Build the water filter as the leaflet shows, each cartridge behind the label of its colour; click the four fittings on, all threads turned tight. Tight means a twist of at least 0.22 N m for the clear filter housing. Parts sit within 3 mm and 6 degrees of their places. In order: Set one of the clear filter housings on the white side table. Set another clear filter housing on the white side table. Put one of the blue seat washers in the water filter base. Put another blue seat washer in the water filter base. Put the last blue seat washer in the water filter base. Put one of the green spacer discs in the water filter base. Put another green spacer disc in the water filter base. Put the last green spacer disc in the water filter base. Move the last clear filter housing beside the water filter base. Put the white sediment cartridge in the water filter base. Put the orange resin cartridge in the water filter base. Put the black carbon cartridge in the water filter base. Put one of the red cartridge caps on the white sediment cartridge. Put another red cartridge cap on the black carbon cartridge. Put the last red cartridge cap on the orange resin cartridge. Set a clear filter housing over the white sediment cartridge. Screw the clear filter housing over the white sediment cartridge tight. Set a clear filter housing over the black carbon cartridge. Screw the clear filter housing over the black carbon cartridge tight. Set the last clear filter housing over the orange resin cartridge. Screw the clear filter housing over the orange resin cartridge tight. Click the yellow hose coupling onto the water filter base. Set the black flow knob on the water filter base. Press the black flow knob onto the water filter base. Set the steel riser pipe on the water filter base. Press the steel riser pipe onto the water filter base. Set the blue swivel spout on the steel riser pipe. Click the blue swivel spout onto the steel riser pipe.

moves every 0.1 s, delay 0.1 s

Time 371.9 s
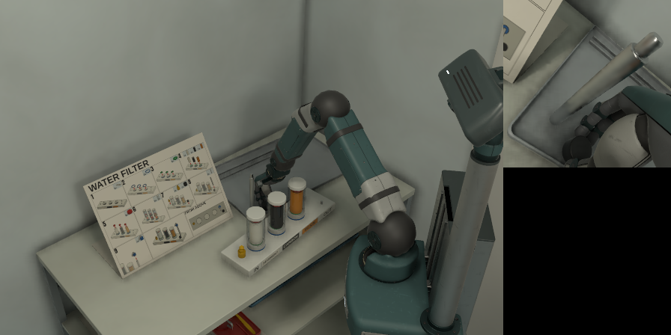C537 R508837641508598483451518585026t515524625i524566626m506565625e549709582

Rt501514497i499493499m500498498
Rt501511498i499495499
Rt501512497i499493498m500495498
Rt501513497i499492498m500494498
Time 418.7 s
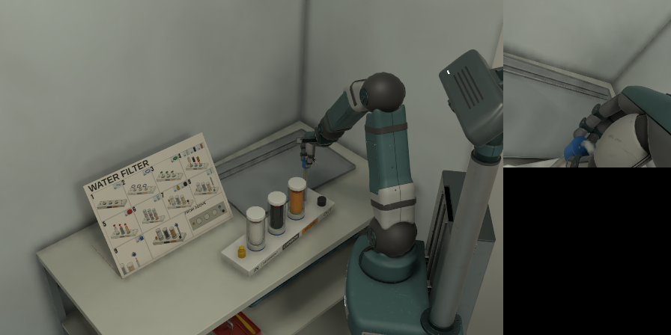C537 R541795643485599499489499599019t515529624i524562626m506563624e574682556

R500515499
R500518499
R500520498498500499500m499487495
hold
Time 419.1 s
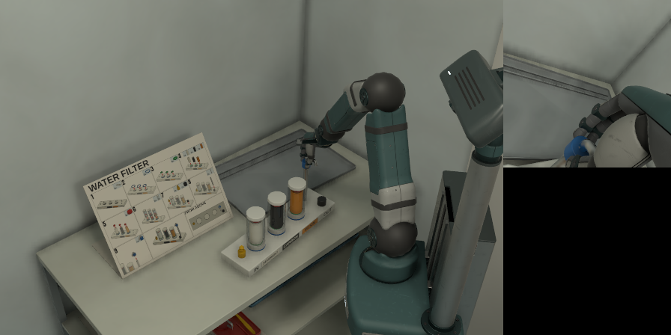C537 R541796643485599500489498599018t516528624i524562625m507563624e574682556

hold
R500516499
hold
hold
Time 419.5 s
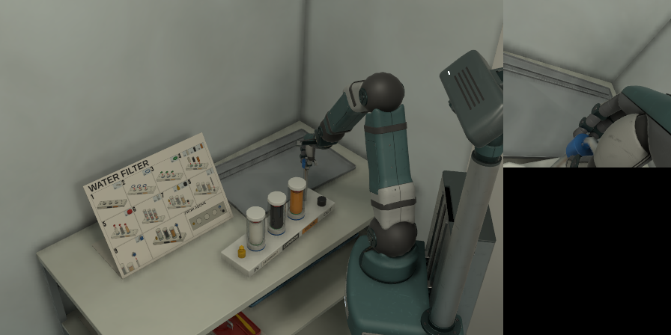C537 R541797643485599499489499599018t515529624i524562625m507563624e574683557

R500518498
R500521498
R500521498
hold
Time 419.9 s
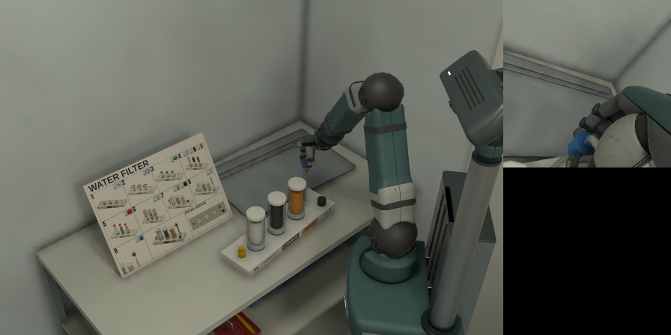C537 R541798643485599500489499599018t516529624i524562625m507562623e573683558

hold
R500511498
R500505499
R500502499
R500500499
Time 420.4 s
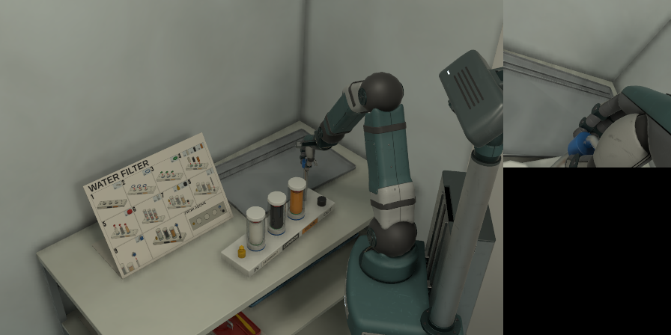C537 R541798643485599499489500599018t516529624i524562625m507562624e574683557

R500499499
R500498499
Rt503529489i497483494m499488495
Rt503530488m499487494
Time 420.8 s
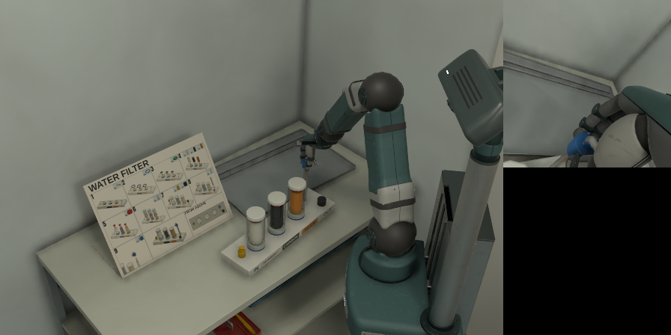C537 R541797643486599498489500599018t516529624i525563626m506563624e574683557

Rt503531487i496481493m499486494
Rt503528490i496483494m499488495
Rt502523492i497486495m499490496
Rt501508498i500495499m500496499
Rt500499500i501501500m501501500
Rt500497500i501503500m501503500
Rt500495500i500505500m500505500
Rt500489500i500514499m500513500
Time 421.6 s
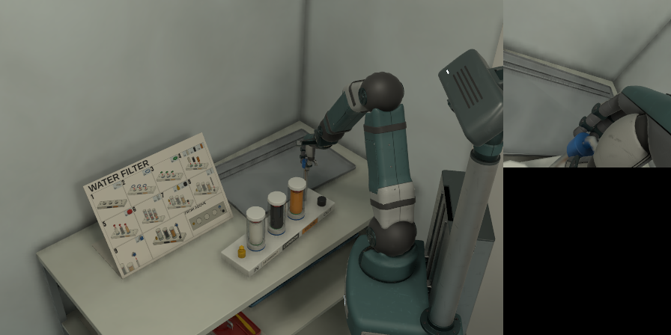C537 R541797643486599498489500599023t516527624i525565626m506565625e574683557

Rt500491500i499512499m500513500
Rt500495500i499507499m500506500
Ri499501500
Ri500499500
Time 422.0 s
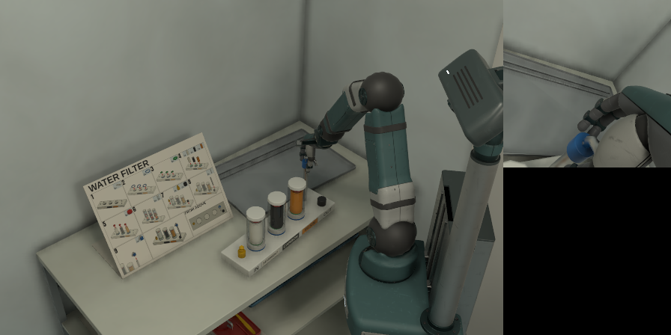C537 R541797643486599498489500599044t515518624i524577625m506577625e574683557

Ri500499500
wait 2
R500489500
R500478500
R501466495500497498500
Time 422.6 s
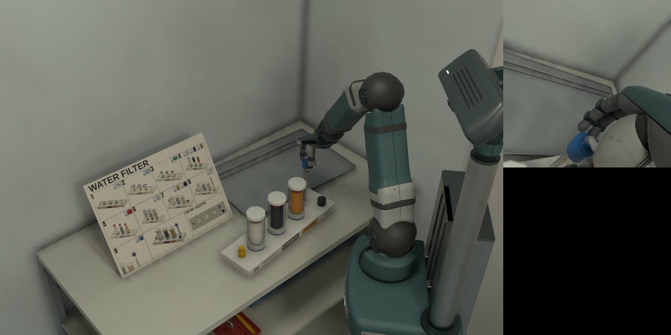C537 R541796643486599498489500599042t515518624i524576625m506576625e574682556

R502459491501494496500
R504458485502491494500
R505462481502488492500
R505469482501489492500
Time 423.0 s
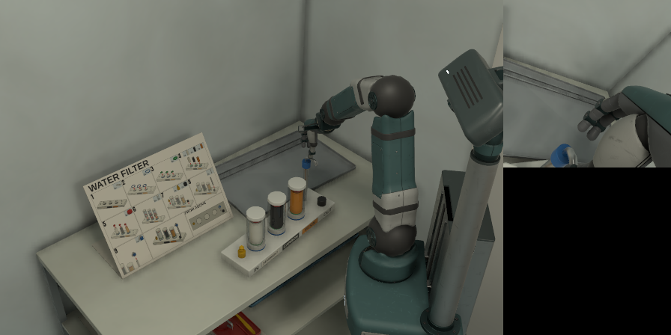C537 R542780639491600499481499598042t515518624i524576625m506576625e578678543

R503477487501491494500
R501488493
hold
R500500500
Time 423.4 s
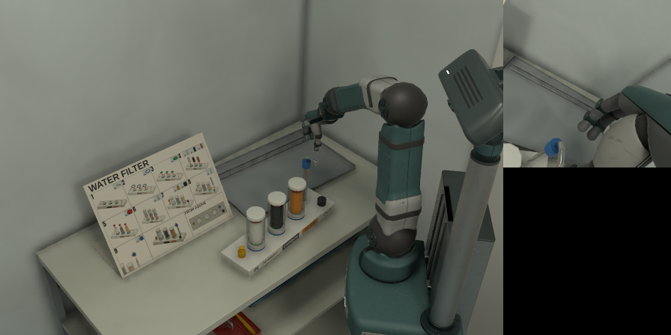C537 R544770633500600500469499595042t515518624i524576625m506576625e581676533

hold
hold
hold
hold
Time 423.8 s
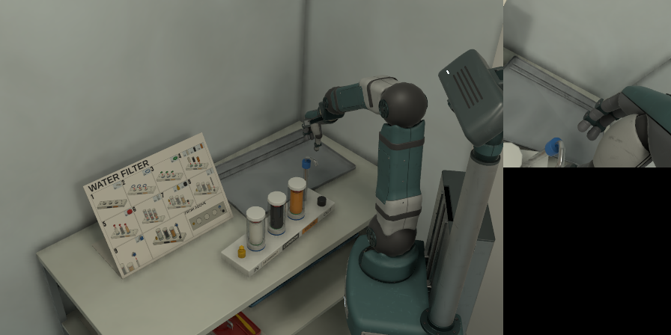C537 R544770633500600500469500595042t515518624i524576625m506576625e581676533

hold
hold
hold
hold
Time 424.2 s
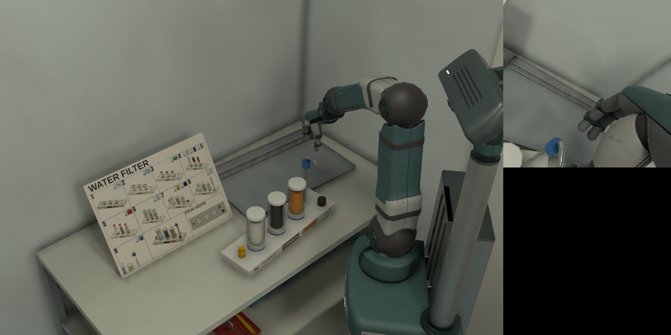C537 R544770633500600500469500595042t515518624i524576625m506576625e581676533

done
